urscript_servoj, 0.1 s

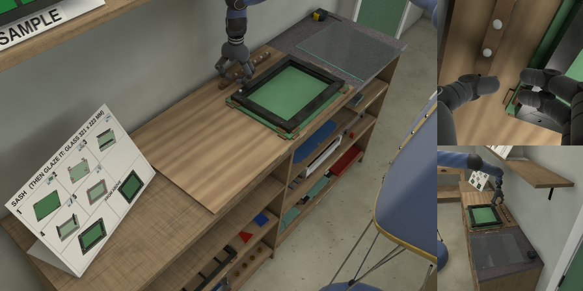R joints 94 41 -116 84 -67 5 -57, 848 -357 66, 0 0 -100, -98 -18 0, 23, tips 0 -25 161, 15 21 160, -15 21 160. Torso joints 825. Base. Camera 163 823 1124, 37 -58 -73, -84 -54 0
servoj([1.6344, 0.7140, -2.0219, 1.4619, -1.1692, 0.0868, -0.9971])
rq_move(216)
set_thumb([0.000, -0.025, 0.161])
set_index([0.015, 0.021, 0.160])
set_middle([-0.015, 0.021, 0.160])
set_torso([0.825])
set_base([0.000, 0.000, 0.0000])

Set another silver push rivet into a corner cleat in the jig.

servoj([1.6229, 0.6771, -2.0401, 1.3550, -1.1491, 0.1186, -1.0566])
rq_move(219)
set_thumb([0.000, -0.023, 0.159])
set_torso([0.826])
set_base([0.000, 0.000, -0.0003])
